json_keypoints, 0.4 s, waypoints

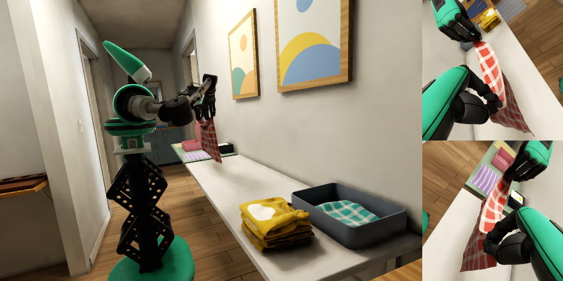R 397 -139 351, 0 -1 -100, 9 100 -1, 0, tips 16 42 124, 22 49 124, 8 52 126, -13 47 122, -27 49 109. L 396 93 351, 0 0 -100, -8 100 0, 0, tips 11 -45 123, 21 -46 124, 10 -57 128, -13 -47 122, -28 -49 109. Base. Camera 70 -1270 408, 28 95 -16, 95 -30 -9
{"right": {"points": [396.1, -137.2, 471.1, 395.7, -148.9, 351.2, 397.6, -129.0, 350.9], "thumb": [16.2, 42.4, 124.5], "index": [22.1, 48.8, 124.4], "middle": [7.9, 52.4, 126.3], "ring": [-13.0, 46.6, 122.0], "little": [-27.1, 49.0, 109.2]}, "left": {"points": [396.0, 93.6, 470.8, 395.7, 103.4, 350.7, 397.2, 83.5, 350.8], "thumb": [10.6, -44.8, 123.3], "index": [21.0, -46.1, 124.2], "middle": [9.6, -56.8, 128.5], "ring": [-13.0, -47.5, 121.6], "little": [-27.6, -48.9, 109.4]}, "base": [0.0, 0.0, 0.000]}

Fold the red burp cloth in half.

{"right": {"points": [391.0, -142.3, 423.8, 390.7, -153.4, 303.9, 392.3, -133.4, 303.7], "thumb": [20.2, 80.7, 101.9], "index": [18.5, 30.8, 114.6], "middle": [4.9, 38.6, 118.6], "ring": [-13.0, 46.5, 122.0]}, "left": {"points": [391.5, 99.1, 423.8, 391.4, 109.1, 303.8, 392.6, 88.6, 303.9], "thumb": [20.3, -80.5, 102.0], "index": [17.9, -26.8, 114.2], "middle": [5.0, -38.5, 119.5], "ring": [-13.0, -47.3, 121.5], "little": [-27.1, -49.2, 109.3]}}
